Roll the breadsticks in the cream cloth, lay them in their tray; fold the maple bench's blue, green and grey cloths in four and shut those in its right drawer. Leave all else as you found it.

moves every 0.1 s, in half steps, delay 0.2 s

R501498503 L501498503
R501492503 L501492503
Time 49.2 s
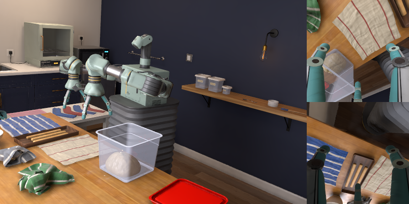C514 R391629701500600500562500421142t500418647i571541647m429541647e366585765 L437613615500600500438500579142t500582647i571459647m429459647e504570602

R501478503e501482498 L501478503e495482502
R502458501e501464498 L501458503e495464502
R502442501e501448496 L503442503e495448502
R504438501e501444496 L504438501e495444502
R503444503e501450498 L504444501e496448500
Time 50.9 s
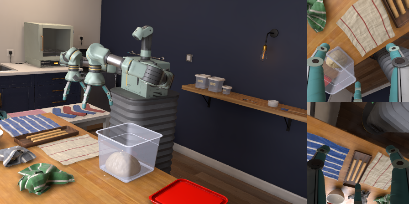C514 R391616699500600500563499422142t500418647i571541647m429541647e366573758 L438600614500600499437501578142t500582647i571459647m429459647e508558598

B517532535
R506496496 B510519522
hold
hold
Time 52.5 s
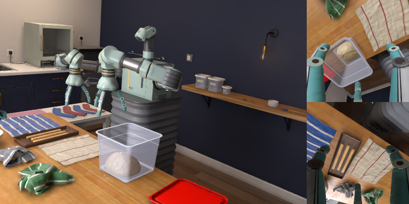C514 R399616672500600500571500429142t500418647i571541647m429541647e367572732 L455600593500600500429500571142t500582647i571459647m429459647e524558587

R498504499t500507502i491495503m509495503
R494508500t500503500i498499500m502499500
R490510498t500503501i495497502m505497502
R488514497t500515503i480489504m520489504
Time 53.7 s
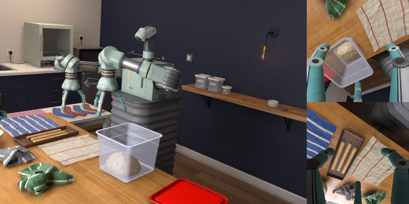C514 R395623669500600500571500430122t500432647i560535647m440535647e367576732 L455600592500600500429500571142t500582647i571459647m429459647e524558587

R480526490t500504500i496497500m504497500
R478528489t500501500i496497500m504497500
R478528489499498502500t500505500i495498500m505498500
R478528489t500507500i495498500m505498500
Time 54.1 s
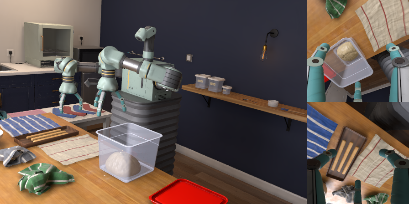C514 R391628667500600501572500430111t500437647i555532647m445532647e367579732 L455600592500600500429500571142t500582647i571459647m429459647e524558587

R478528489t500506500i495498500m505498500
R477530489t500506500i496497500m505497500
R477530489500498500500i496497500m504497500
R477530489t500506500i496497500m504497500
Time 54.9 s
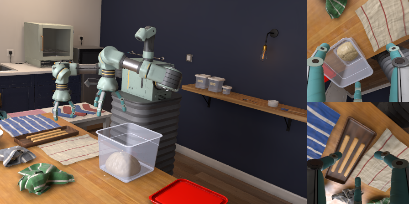C514 R384638663500600501573500432086t500449647i545526646m455526646e367584731 L455600592500600500429500571142t500582647i571459647m429459647e524558587

R478530489t500505500i496497500m504497500
R478528489500498500500t500505500i496497500m504497500
R480528490t500505500i496498500m504497500
R480526490t500505500i496498500m504498500
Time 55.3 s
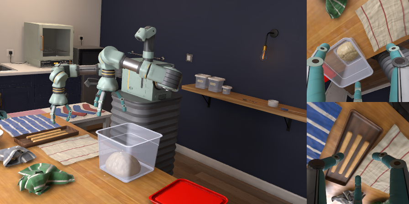C514 R380643660500600500574500432075t500455647i540523646m460523646e368587730 L455600592500600500429500571142t500582647i571459647m429459647e524558587

R480524490t500505500i496498500m504498500
R481522493t500505500i496497500m504498500
R481522493t500505500i496497500m504498500
R483522493500498500500t500505500i496498500m504498500
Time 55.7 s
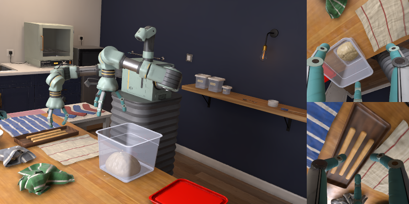C514 R376647658500600500574500433064t500461647i535521647m465520647e368589728 L455600592500600500429500571142t500582647i571459647m429459647e524558587

R486520492t500505500i496498500m504498500
R488518493t500504500i496498500m504497500
R490516494t500505500i496498500m504497500
R489514496t500504500i496498500m504498500
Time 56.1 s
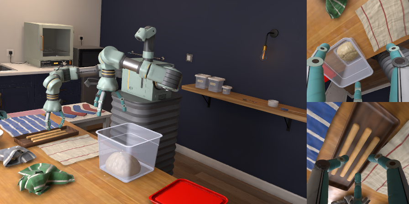C514 R373651657500600501575500433053t500468647i531518647m469518647e369591727 L455600592500600500429500571142t500582647i571459647m429459647e524558587

R491512496t500505500i496498500m504498500
R493508497t500504500i496498500m504498500
R494506498i496497500m504498500
R496504499i496497500m504498500
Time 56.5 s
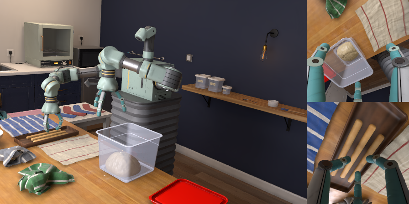C514 R372654656500600501575500433042t500473647i526515647m474515647e369592726 L455600592500600500429500571142t500582647i571459647m429459647e524558587

Rt500506498i493496498m507496498
Rt500511495i487493494m513492494
R501498503t500499500i499500500m500500501
Rm496502502
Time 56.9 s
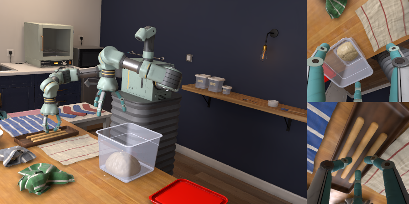C514 R371655655500600501575500433029t500478646i520511646m480512646e370593726 L455600592500600500429500571142t500582647i571459647m429459647e524558587

Ri506503503
hold
hold
R502494505
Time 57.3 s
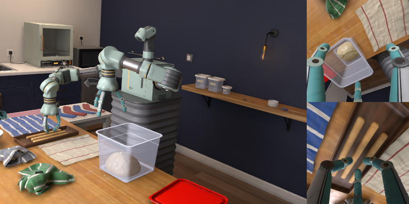C514 R371655655500600500575500433032t500476646i521512646m479512646e370593726 L455600592500600500429500571142t500582647i571459647m429459647e524558587

hold
hold
hold
hold
R501500503
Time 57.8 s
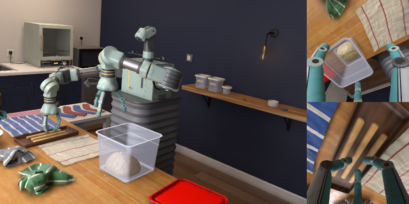C514 R371655656500600500575500433032t500476646i521512646m479512646e370592726 L455600592500600500429500571142t500582647i571459647m429459647e524558587

R501504503i501501500
R501510503
R501514503
R501516503
R501518503t500499500m499501500
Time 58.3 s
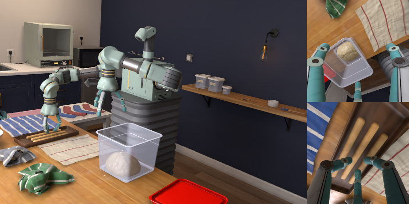C514 R371656656500600500575500433033t500476646i522513646m479512646e370593726 L455600592500600500429500571142t500582647i571459647m429459647e524558587

R501518503499498502500
R501518503
R501518503
R501516503t500499500i501500500
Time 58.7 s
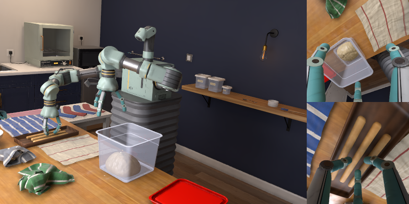C514 R371659656500600500575500434034t500475646i522513646m478513646e370595726 L455600592500600500429500571142t500582647i571459647m429459647e524558587

R501514503
R501510503
hold
hold
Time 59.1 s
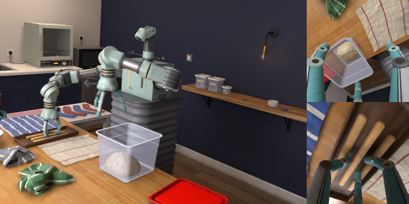C514 R371662656499600500575501434035t500474646i523513646m478513646e370597726 L455600592500600500429500571142t500582647i571459647m429459647e524558587

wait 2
Rt500501500i498499500m502499500
Rt500504499i494497498m506497498
Rt500501500i499500500m501499500
Rt500504499i495498498m504497498
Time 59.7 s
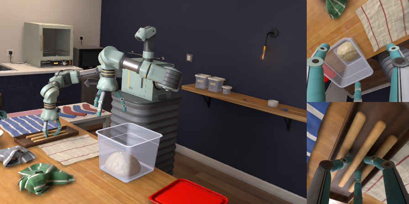C514 R371663656499600500575501434032t500475646i521512646m480512646e370597726 L455600592500600500429500571142t500582647i571459647m429459647e524558587

Rt500499501i501501501m499501501
Rt500502499i497498499m503498499
Rt500504498i495497498m505497498
hold
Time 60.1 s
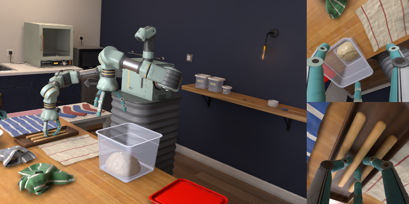C514 R371663656499600500575501434029t500476646i519511646m481511646e370597726 L455600592500600500429500571142t500582647i571459647m429459647e524558587

Rt500504499i496497499
Ri498498499
Rm503497499
Rt500504499
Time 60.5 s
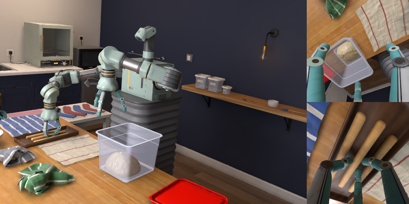C514 R371663656499600500575501434025t500477646i516510645m484510645e370597726 L455600592500600500429500571142t500582647i571459647m429459647e524558587

hold
hold
R501492503i498497500m503496499
R501486503
R501476503
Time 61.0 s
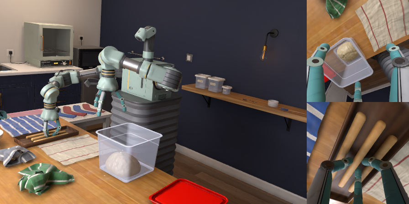C514 R371663656499600500575501434024t500477646i517510645m484510645e370597726 L455600592500600500429500571142t500582647i571459647m429459647e524558587

R502470501t500505498i496497498m504497498
R502466501
R501464503
R501464503
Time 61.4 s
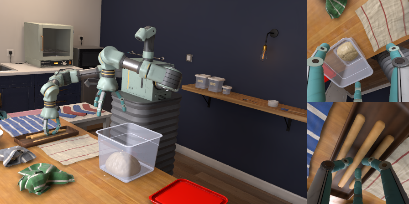C514 R371659656499600500575501434024t500477646i516510645m484510645e370595727 L455600592500600500429500571142t500582647i571459647m429459647e524558587

R501466503
R501470503
R503476503
hold
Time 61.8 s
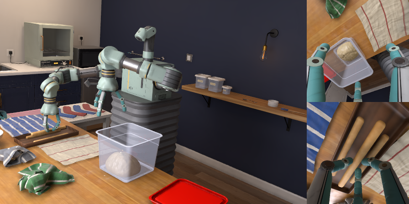C514 R371654656499600500575501434024t500478646i516510645m484510645e369592727 L455600592500600500429500571142t500582647i571459647m429459647e524558587

hold
hold
hold
R509496499500496500500
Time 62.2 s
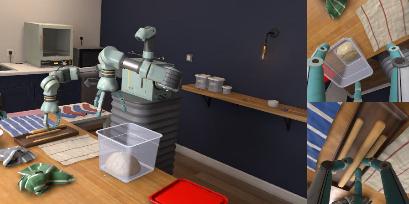C514 R371652656499600500575501434024t500478646i516510645m484510645e369591727 L455600592500600500429500571142t500582647i571459647m429459647e524558587

R517494496500490500500
R526492493500482500500
R532492489500476500500
R539492488500472500500
R545492485500468500500
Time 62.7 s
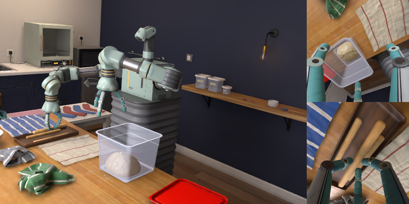C514 R374651655499600500580501440024t500478646i516510645m484510645e369590725 L455600592500600500429500571142t500582647i571459647m429459647e524558587

R549490485500466500500
R551490486500462500500m503496499
R553488485500460500500
R554490483500460500500
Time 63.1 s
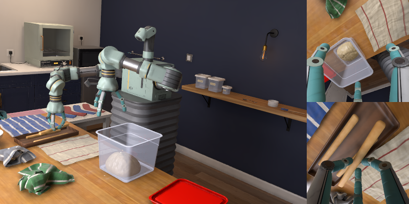C514 R381651652499600500590501456024t500478646i516510645m484510645e370589722 L455600592500600500429500571142t500582647i571459647m429459647e524558587

R557490482500458500500
R557490482501458498500
R556490483501458498500
R553492485498460499500
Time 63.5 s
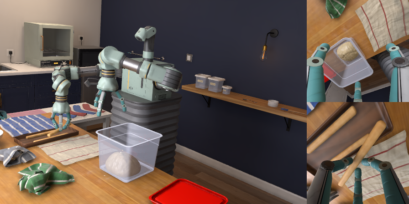C514 R390649649499600500598501478024t500477646i516510645m484510646e372587717 L455600592500600500429500571142t500582647i571459647m429459647e524558587

R553494486498462499500i498496499m504496498
R550494488500464500500
R550496488500464500500
R548498489500464500500
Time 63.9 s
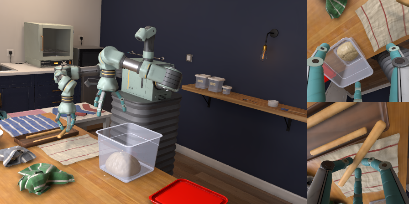C514 R398649647500600500600500500024t500477646i516510645m484510646e374586713 L455600592500600500429500571142t500582647i571459647m429459647e524558587

R549502489500464500500
R549502489500462500500
R552504488500462500500
R552506488500460500500
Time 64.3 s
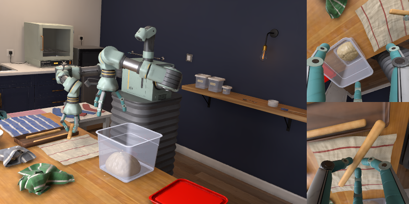C514 R406649645500600500598500520024t500477646i516510645m485510646e376586708 L455600592500600500429500571142t500582647i571459647m429459647e524558587

R554508489500460500500
R551510490500460500500
R551510490498462499500
R549512491498464499500
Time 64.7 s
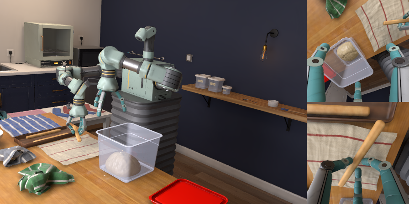C514 R414650642499600501591500541024t500477646i516510645m485510646e379586703 L455600592500600500429500571142t500582647i571459647m429459647e524558587

R546512492500466500500m503495498 L500496504
R541512495500470500500
R535512494500472500500
R529512497500476500500
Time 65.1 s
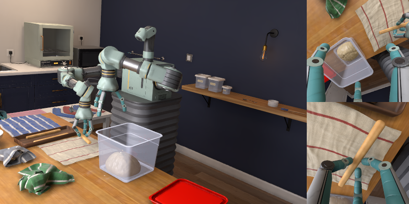C514 R422653641499600500582500558024t500477646i516509645m484509646e383586698 L455600592500600500429500571142t500582647i571459647m429459647e524558587

R524514499500482500500
R518514498500486500500
R513514501498490499500
R506514500
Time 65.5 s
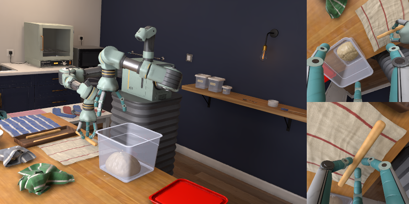C514 R426655640499600500574500567024t500477646i516509645m484509646e385587696 L455600592500600500429500571142t500582647i571459647m429459647e524558587

R506514502500496500500
R503516503500496500500
R503516503
R503516503500496500500
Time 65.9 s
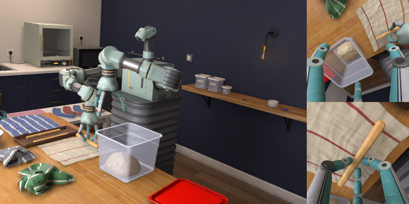C514 R427658640500600500572500569024t500477646i516509645m484509646e385589695 L455600592500600500429500571142t500582647i571459647m429459647e524558587

R504516501
R502516501
R501512503
R501508503
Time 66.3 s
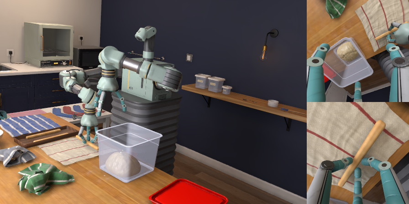C514 R428661639500600500571500571024t500477646i516509645m484509646e386591695 L455600592500600500429500571142t500582647i571459647m429459647e524558587

R500504504
hold
hold
hold
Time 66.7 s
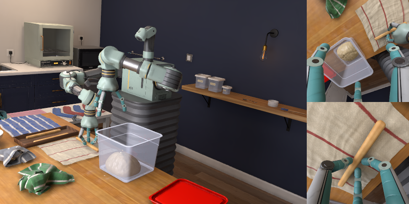C514 R428663639500600500571500571024t500477646i516509645m484509646e386592695 L455600592500600500429500571142t500582647i571459647m429459647e524558587

R501500503
hold
R501500503
hold
hold
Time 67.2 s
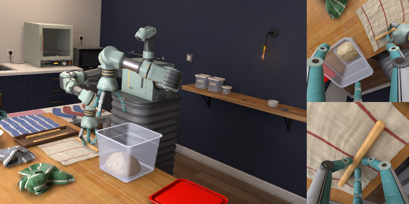C514 R428663639500600500571500571024t500477646i516509645m484509646e386592695 L455600592500600500429500571142t500582647i571459647m429459647e524558587

Rt500503500i499498500m502498499
Rt500501500i499500500m501500500
Rt500499500i501501500m499501500
Rt500497499i503501500m497501500
Rt500496500i504502500m496501500
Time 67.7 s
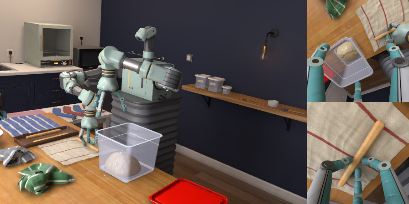C514 R428663639500600500571500571025t500476647i516510646m484510646e386592695 L455600592500600500429500571142t500582647i571459647m429459647e524558587

Rt500497500m497501500
Rt500499500i504502500m495503500
hold
Ri503502500
